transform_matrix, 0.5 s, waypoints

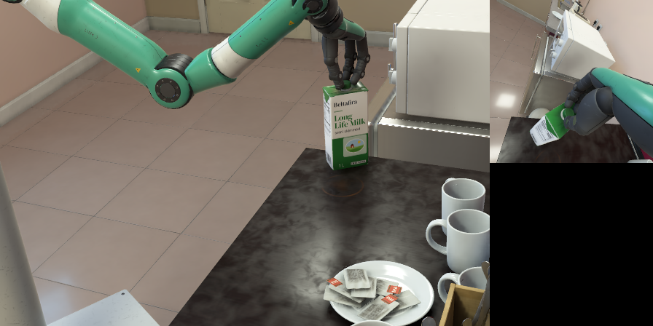R 616 -451 218, 0 0 -100, 99 15 0, 17, tips 21 38 153, 34 76 154, 9 75 154. Camera -408 -1652 895, 46 74 -49, 82 -56 -9
matrix: -0.148 0.989 0.003 0.616 0.989 0.148 -0.002 -0.451 -0.002 0.002 -1.000 0.218; gripper: 0.017; thumb: 0.021 0.038 0.153; index: 0.034 0.076 0.154; middle: 0.009 0.075 0.154

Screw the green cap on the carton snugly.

matrix: 0.698 0.716 -0.003 0.615 0.716 -0.698 -0.001 -0.450 -0.003 -0.002 -1.000 0.209; gripper: 0.002; thumb: 0.022 0.049 0.150; index: 0.033 0.072 0.153; middle: 0.009 0.071 0.152
